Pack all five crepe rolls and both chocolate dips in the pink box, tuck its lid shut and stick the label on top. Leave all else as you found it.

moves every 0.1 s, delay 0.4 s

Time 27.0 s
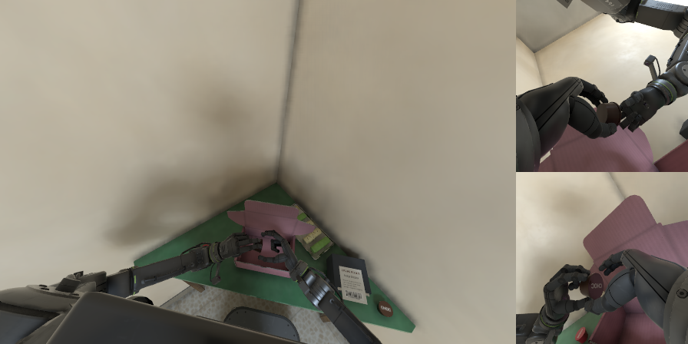C546 R506645304402510518515475596058t513504605i520575605m505574605r492534555l482533550e585622218 L501644304594521527476596511034t513487604i520439605m505440605r491466550l482466546e408612263

hold
hold
hold
R501499498
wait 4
Rt500504500i500496500m500495500
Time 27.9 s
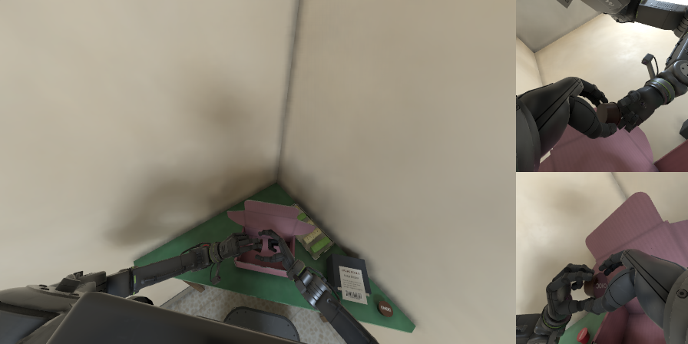C546 R505644304402510518515475596058t513504605i520575605m505574605r492534555l482533550e584623218 L501644304594521527476596511034t513487604i520439605m505440605r491466550l482466546e408612263

R499499499
Rt500504500i500496500m500495500
R498499499t500504500i500496500m500495500
Rt500504500i500496500m500495500
Rt500504500i500495500m500495500
Rt500504500i500495500m500495500
Rt500504500i500495500m500495500
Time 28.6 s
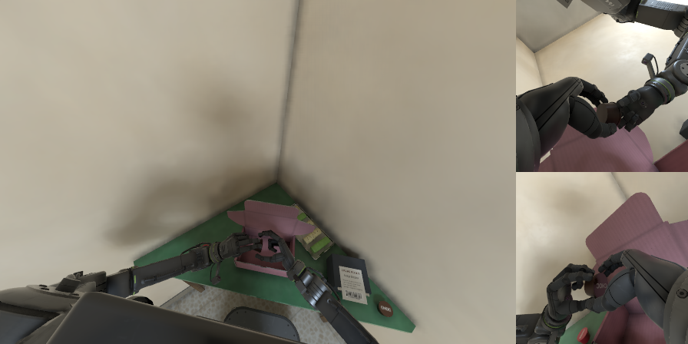C546 R505644304402510518515475596049t513508605i520571605m505569605r492534555l482533550e584623218 L501644304594521527476596511034t513487604i520439605m505440605r491466550l482466546e408612263

Rt500504500i500495500m500499500
Rt500499500i500495500
Ri500494500
Rt500503499i500499499m500497499
Rt500508499i500497499m500496499r500500498l500500498
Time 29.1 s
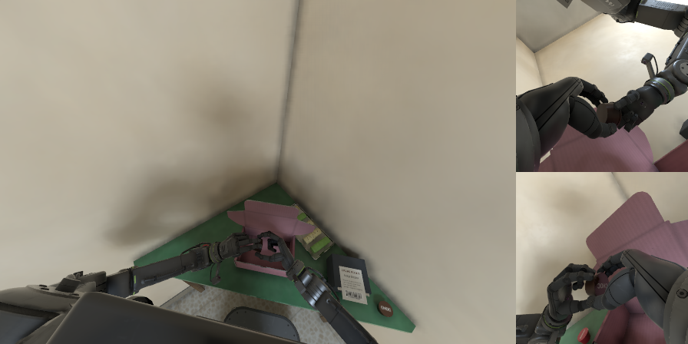C546 R504644304402510518515475596038t513513605i520563606m505563606r492534555l482533550e584623218 L501644304594521527476596511034t513487604i520439605m505440605r491466550l482466546e408612263

hold
Rm500496499r500500497
Rl500500498 Lt499494499i499504499r500499499l500500499
Rt500505499r500500498
Rr500500498l501500498
Lt500495500i499503500
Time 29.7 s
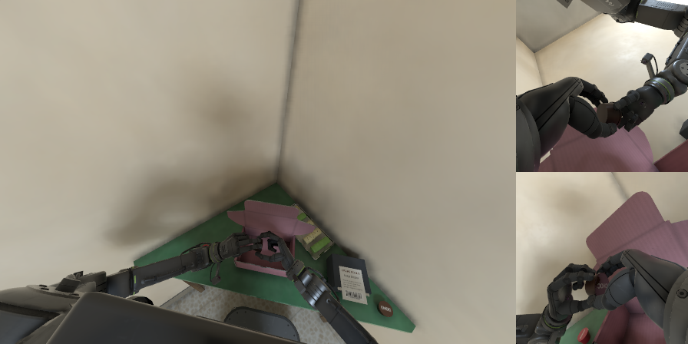C546 R504644304402510518515475596036t513514604i520561605m505563605r492534553l482533548e584623218 L501644304594521527476596511034t513487604i520439605m505440605r491466550l482466546e408612263

Lt500498500i500501500m500501500
Lt500501500i500499500m500499500
Lt500501500i500499500m500498500
Rr500501499l500501499 Lt500502500i500498500m500498500
Lt500502500i500497500m500497500
Lt500505500i500493500m500493500r500501501l500500501
Li500493500m500491500r500502503
Lt500502500r500501504
Lr500500504l500500501
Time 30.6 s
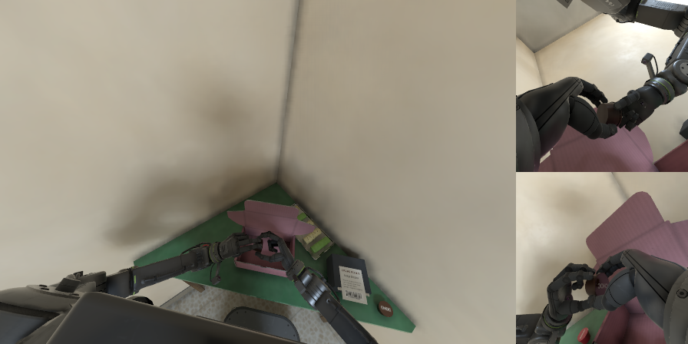C546 R504644304402510518515475596036t513513604i520561605m505563605r492534550l482533546e584623218 L501643304594521527476596511038t513489604i520437605m506439605r491465549l482466545e408612263

Ll500500501
L499499499r500500502l500500501
L498499499l500500501
L494498500l500500501
L489497500l500500501
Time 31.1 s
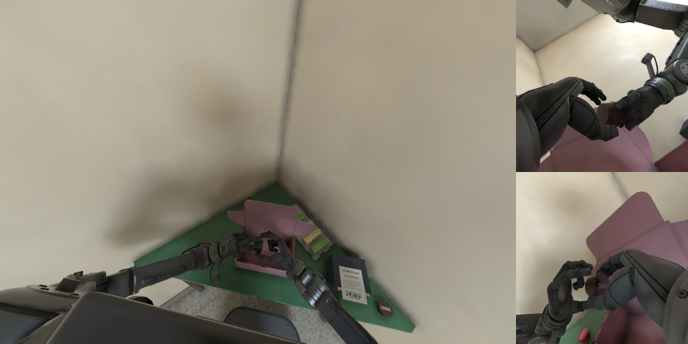C546 R504644304402510518515475596036t513513604i520561605m505562605r492534550l482534545e584623218 L501643304594521527476596511050t513492604i520430605m506429605r491466554l481466546e408612263

R501500499501499497500 L481494501l501500501
R502501499503499494500 L473493502500499500500l501500501
R503502498504498489500 L467495509499496502500l500500501
R504504496506497485500 L466498516497492504500l500500501
R505505492507497481500 L468502523495486507500
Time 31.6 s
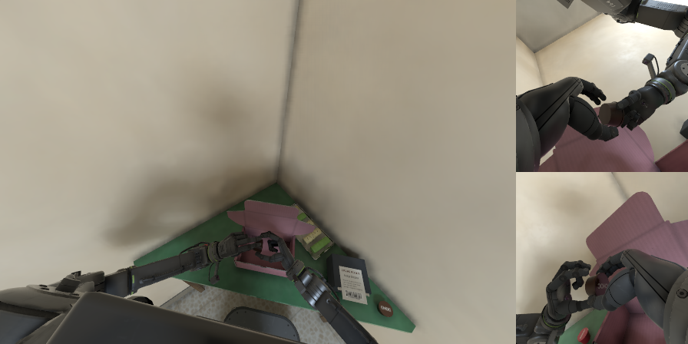C546 R504644304402511518515475596036t513513604i520561605m505562605r492534550l482534545e584623218 L499643304594521527476596511050t513492604i520430605m506429605r491466555l481466548e405610263

R505506489508498478500 L471505528494482509500
R505506486508499477500 L472506530493480510500
R504506485508500476500t501506500 L470506530493479511500l500500501
R503506483508500476500 L467504528492478511500
R502506483508500476500 L464502527492478512500
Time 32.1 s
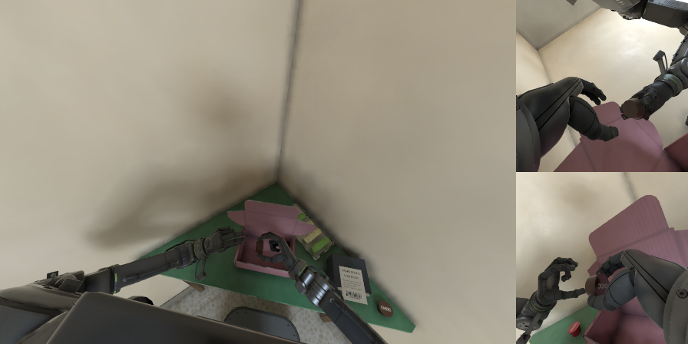C547 R506646303405527516507466594036t513513604i520561605m505562605r492534550l482534545e590621219 L487642310590526535470595505050t513492604i520430605m506429605r491466555l482466549e398604261

R502505483508500476500 L463500526493478512500l501501500
R502505484508500476500 L463500525493479512500
R502505485508499476500 L465500526493479512500l501501500
R502504487507498475500 L467501526493479511500
R502503490506497475500 L471501524494480510500
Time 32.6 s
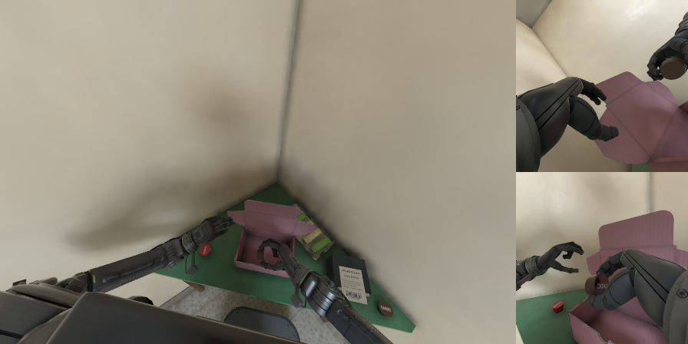C546 R508650297419554521494456590036t513513604i520561605m505562605r492534550l482534545e594618215 L473645323571544555458589484050t513492604i520430605m506429605r491466555l482466550e392598256

R502503493505496475500 L475501521494483509500
R502503496505495476500 L481501516496487507500
R503503499504494476500 L487500511497491505500
R504503502504493476500 L493500506498494503500
R505503505503492476500
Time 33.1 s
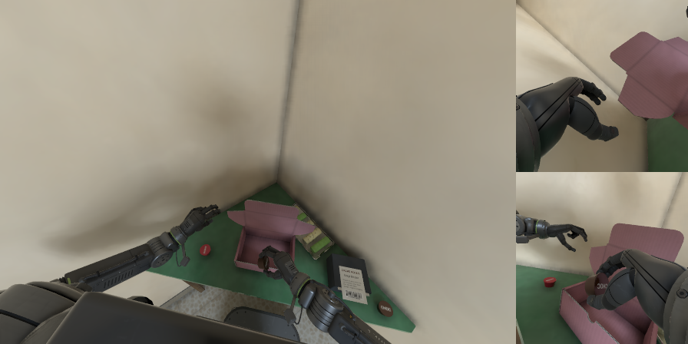C546 R509652293441576526476452585036t513513604i520561605m505562605r492534550l482534545e598615217 L459646334546558567452580463050t513492604i520430605m506429605r492466555l482467550e390596250

R506504509503491476500 L499500500
R507504512502490476500
R508505516502489477500
R509506518502489477500
R510507521502488477500
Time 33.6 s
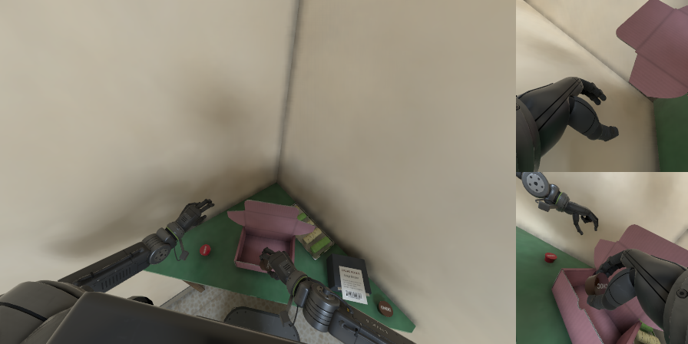C546 R511654293466590527454459579036t513513605i520561605m505562605r492534550l482534545e602613229 L454646338536564568452575455050t513492604i520430605m506429605r492466555l482467550e390597247

R511508523502487478500e501486544
R512509525501487478500
R514510526501487479500
R514510525501488480500
R513510523501489483500
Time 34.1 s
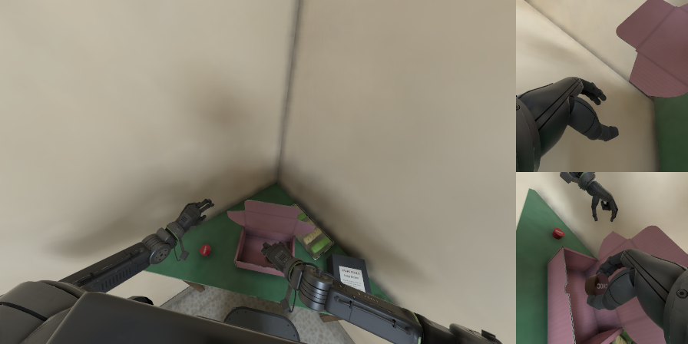C546 R515657300492596527432475569036t513513605i520561605m505562605r492534550l482534545e603610246 L454646338536564568452575455050t513492604i520430605m506429605r492466555l482467550e390597246

R510509518501491487500
R507509513501493490500
R504506508
hold
hold
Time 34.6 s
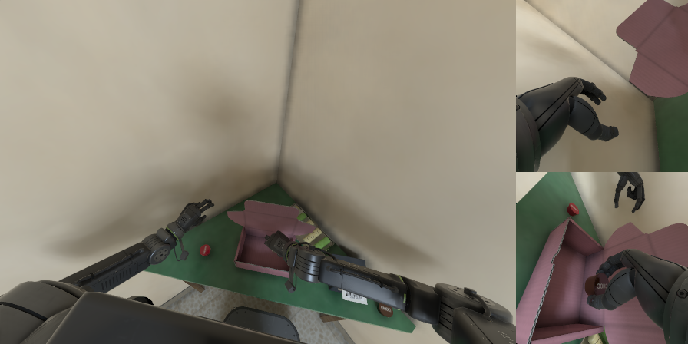C547 R520662310514595529417495556036t513513605i520561605m505562605r492534550l482534545e602605259 L454646337536564568452575455050t513492604i520430605m506429605r492466555l482467550e390597246

hold
hold
hold
hold
L501499500
